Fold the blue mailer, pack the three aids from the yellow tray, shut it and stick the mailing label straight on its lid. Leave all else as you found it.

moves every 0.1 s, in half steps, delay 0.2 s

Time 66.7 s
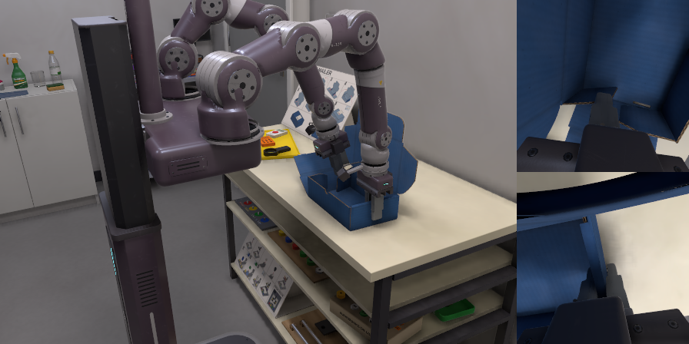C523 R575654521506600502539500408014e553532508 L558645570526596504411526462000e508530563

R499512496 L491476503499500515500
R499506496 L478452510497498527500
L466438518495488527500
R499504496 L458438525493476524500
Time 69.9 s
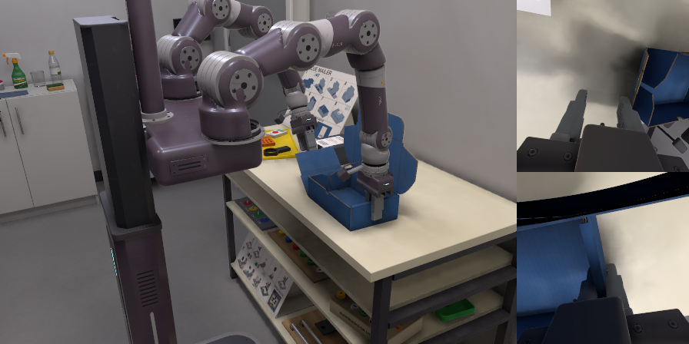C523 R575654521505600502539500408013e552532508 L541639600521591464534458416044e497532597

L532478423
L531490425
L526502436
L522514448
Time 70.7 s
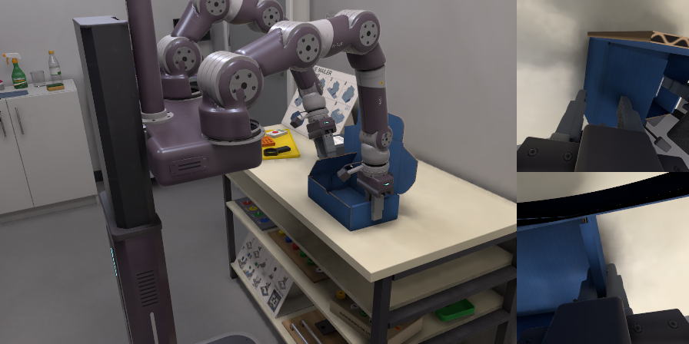C523 R575654521505600502539500408013e553532508 L552636574522590461534456417044e504527581

L505530483520500508500
L505528483530500513500
L504528488537500515500
L504530492537500515500
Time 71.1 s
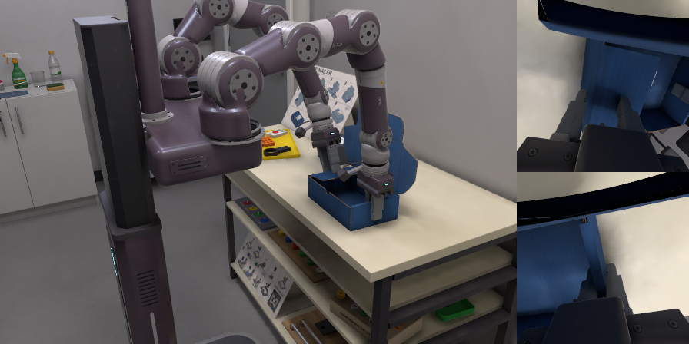C523 R575654521505600502539500408013e553531508 L553643570518594470536466413044e507530576

L502528495534500513500
L501528497534500513500
L498530505534500513500
L494528513532500512500
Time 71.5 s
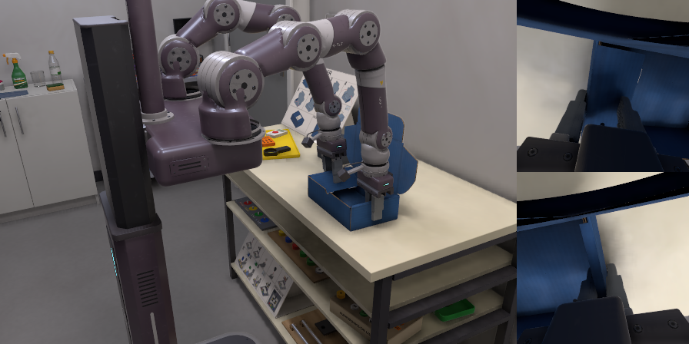C523 R575654521505600502539500408013e552531508 L553649568507600496538493408044e515530567

L496520512522500507500
hold
L497500503503500501500
L499500503
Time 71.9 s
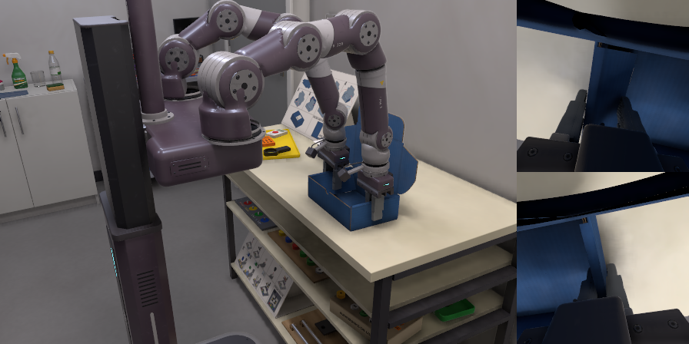C523 R575654521505600502539500408013e552531508 L553653570500599515538513409044e519536560

L499500503
hold
L497500503500500500465
L495500510502500499500
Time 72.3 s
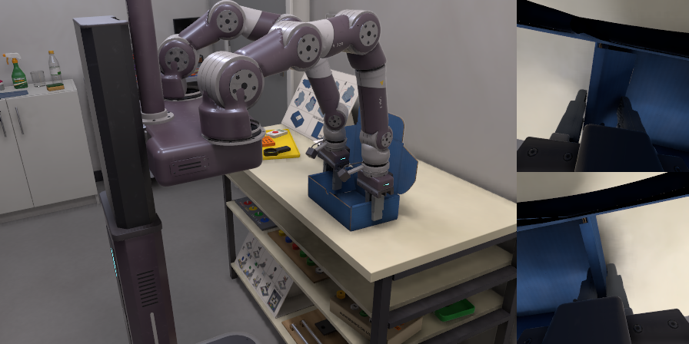C523 R575655521505600502539500408013e552531508 L553653571499599515538514409044e519536559

L495502515504500501500
L496504512
L498506507
L498506501500502500500
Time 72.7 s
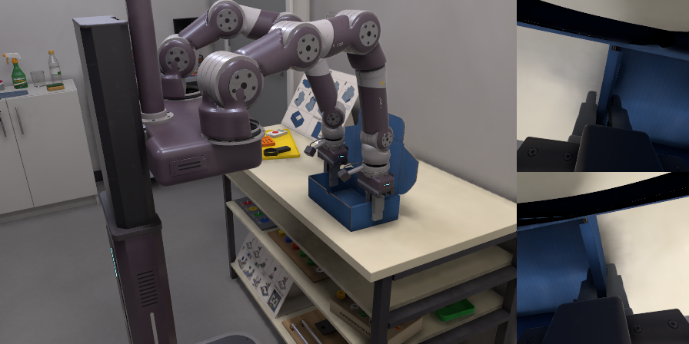C523 R575655520505600502539500408013e553532508 L552653573500599513539512409015e518535562

L500506500493502498500
L499506498490502497500
L499506498490500495500
L499506498492500494500
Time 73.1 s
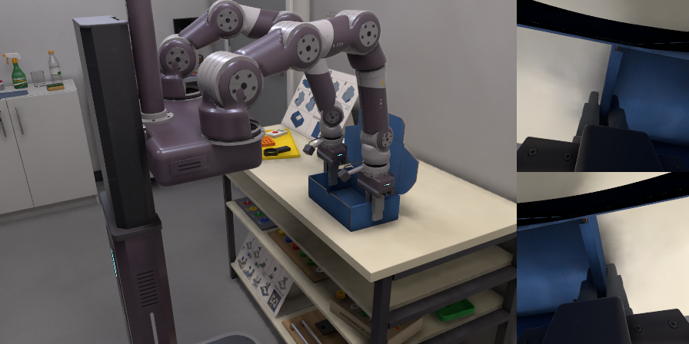C523 R575655520505600502538500408013e553532508 L552653573502600508539506408013e518534564

L500506500495500498500
L498512501
L498518501
L498526501
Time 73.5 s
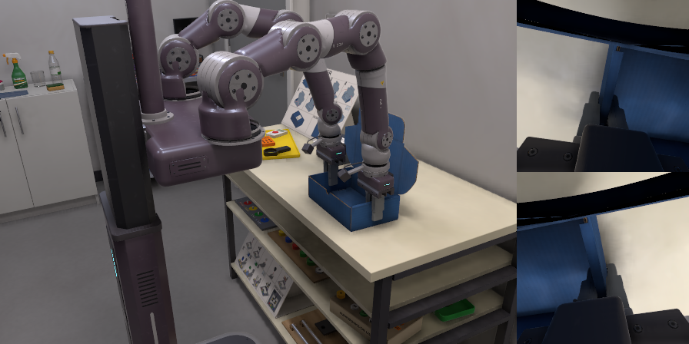C523 R575655520505600502538500408013e553532508 L552653572505600502539500408013e518534566

L498532501
hold
hold
hold
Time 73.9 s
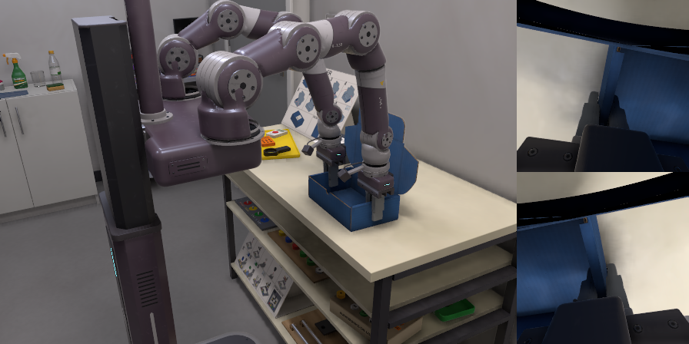C523 R575655520505600502539500408013e553532508 L553654572505600503539500408014e518535566

L496522501
R496504501500500500517 L496520501498502501527
R496502501 L496510501
R499494503 L498492501500500500500
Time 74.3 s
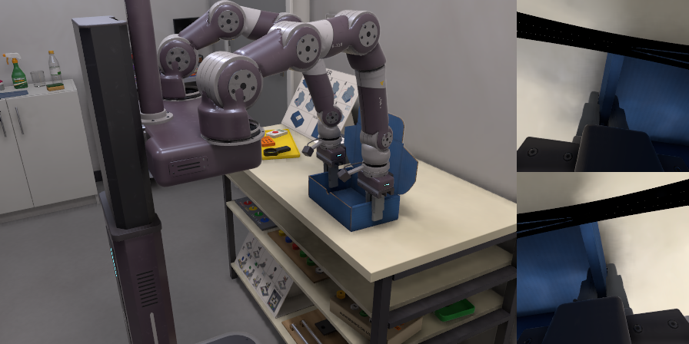C523 R575655520505600502538500408013e553532508 L553654572505600503539500408013e518536566

R500466500 L501456497
R498442494 L498438494
R501424496 L499424496
R501420496 L499422503
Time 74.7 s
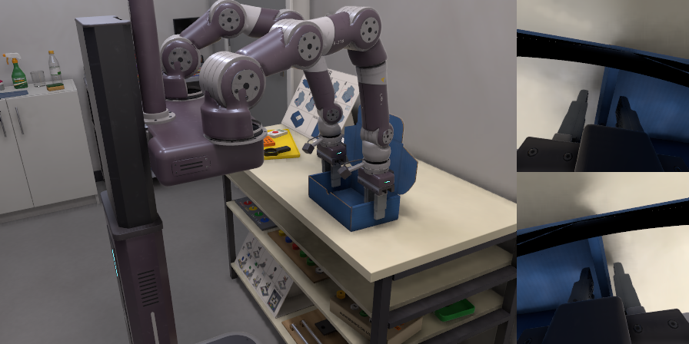C523 R575651521505600502539500408030e552529508 L553651572505600502538500408040e518533566

R505444490 L493446515
R510476480 L487476528
R509506478 L487506528
R507522485 L492522520
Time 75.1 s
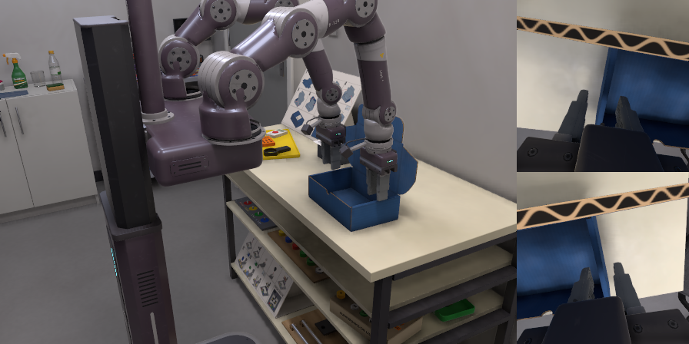C523 R576638518505600502538500408030e549517505 L552638574505600502538500408040e514521566

R501530491 L494530508
R499530496 L496530501
R497522499 L497522499
R497526499 L498524501
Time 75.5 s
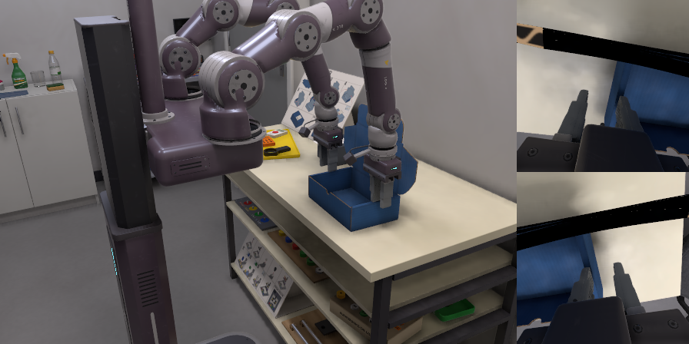C523 R577642516505600502539500408030e551520503 L551642577505600502538500408040e514524569

L496526501
hold
hold
hold
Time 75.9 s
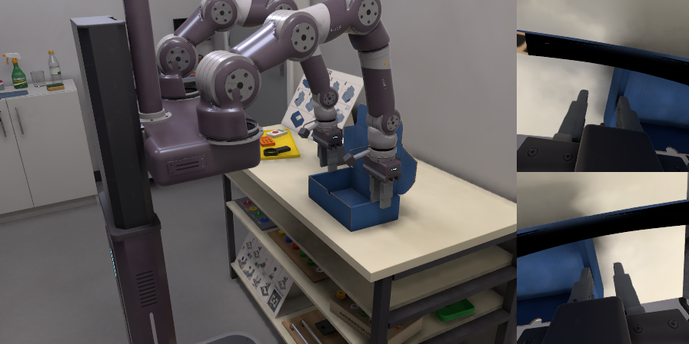C523 R577642516505600503539501408030e552521503 L551642577506600501538498408040e515525570

hold
R499504496 L496502501
R499482492 L494482506
R505458471 L477466531503500503500
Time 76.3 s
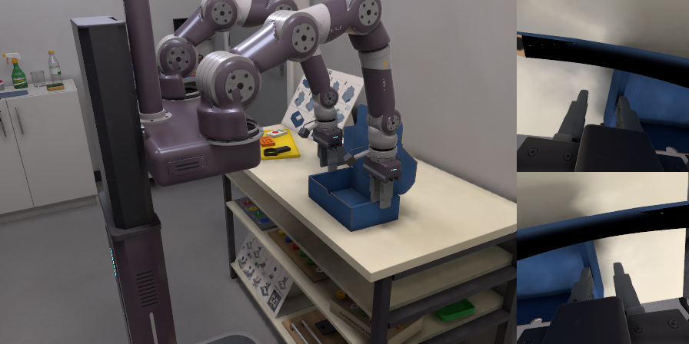C523 R577642516505600503538501408030e552521502 L551642577506600500538498408040e515525570

R507442442502500499500 L459456557499500504500
R512454413505502502500 L446462581499498504500
R521476397506500504500 L449474596501494504500
R527490389506500506500 L462490609504488499500
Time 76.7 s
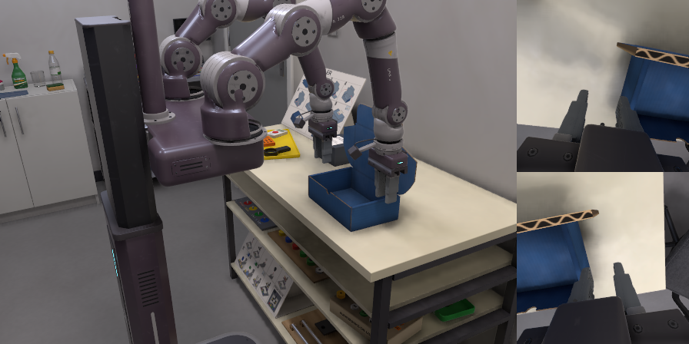C523 R579634508504600504538502408030e551513497 L545636585503600500538499408040e511519573

R528494388506500506500 L470502612505486496500
R527492389506500506500 L472506614506484494500
R525490390508500506500 L473506616506484494500
R524490388508500506500 L473506616506484494500
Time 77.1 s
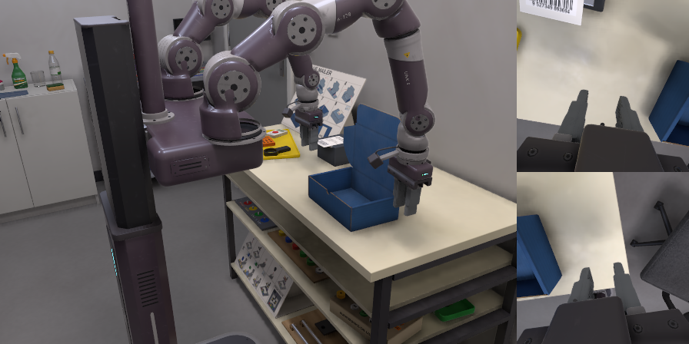C523 R584632484500600509538508408030e555511478 L538635608504600502546500411040e505517587

R526492387506500506500 L473508616506484494500
R528492388506500506500 L474508617507484491500
R527492391506500504500 L475508617507484491500
R524492398506500504500 L473508616507484491500
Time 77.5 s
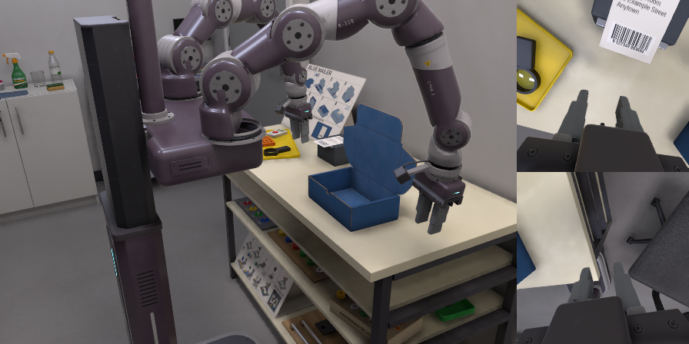C523 R590630461495599515538516409030e557513459 L533636632509599506556500417040e499522600

R521492410506500504500 L473508616508484493500
R512496445 L474508607506484494500
L479506592506486494500
L487502560
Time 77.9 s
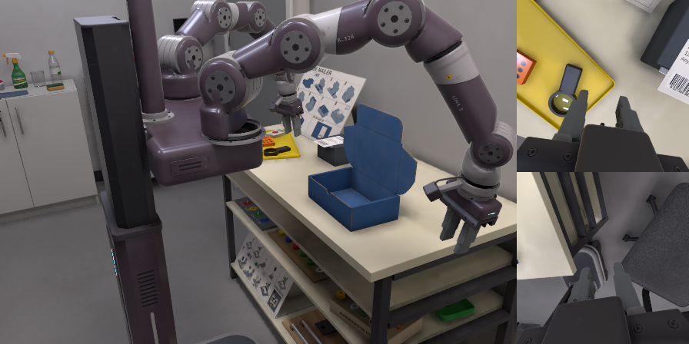C523 R595628440492598520537521410030e556519445 L528638656513598512565500424040e492529611

L493500524
hold
hold
hold
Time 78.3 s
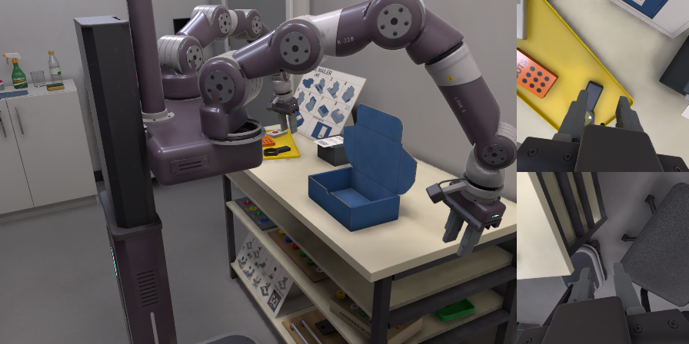C523 R595628440492598519537521409030e556520443 L526639666515598514568500427040e488535616

hold
hold
R499496503 L499500503
hold
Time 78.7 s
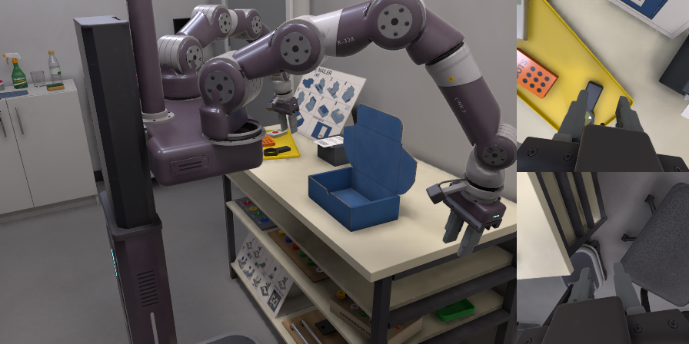C523 R595628440492598519537521409030e556520443 L526639666515598514568500427040e488535616

R498498501
hold
L497498499
B501503500
B503513500
B505527500
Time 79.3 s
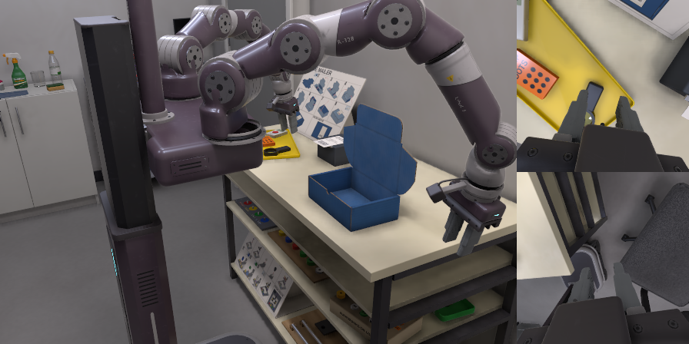C523 R595628440492598519537521409030e556520443 L526639666515598514568500427040e488535616

B507541499
B510551499
B511558499
B512561500
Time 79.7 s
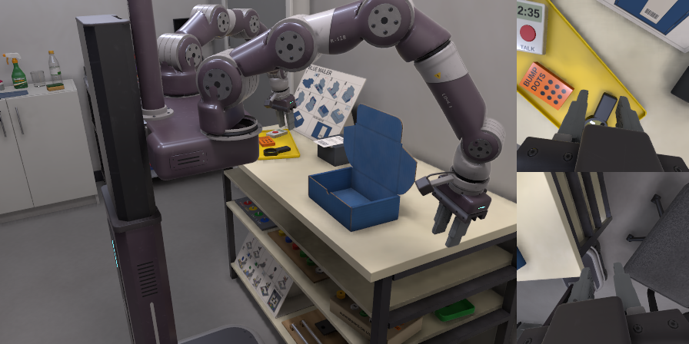C523 R592628452492598520537521409030e554519454 L523638678515598515568501427040e486535626

B512560500
B511556500
B509548499
B506535499
